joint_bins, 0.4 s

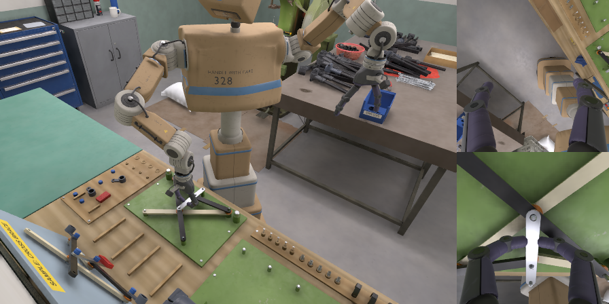R joints 74 34 -107 89 -64 -12 -73, 364 -269 36, -2 0 -100, -79 -62 1, 14, tips 0 -16 130, 0 14 131. L joints 142 14 -146 71 -75 58 -141, 446 309 445, 0 0 -100, 0 -100 0, 126, tips 0 75 146, 0 -74 147. Torso joints 606. Base. Camera 1147 -311 900, -76 20 -61, 24 97 3

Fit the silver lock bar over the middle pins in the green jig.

128 128 128 127 129 128 127 37 128 107 143 128 158 152 128 128 128 128 128 128 128 255 128 128 128 128 128 128 128 128 128 128
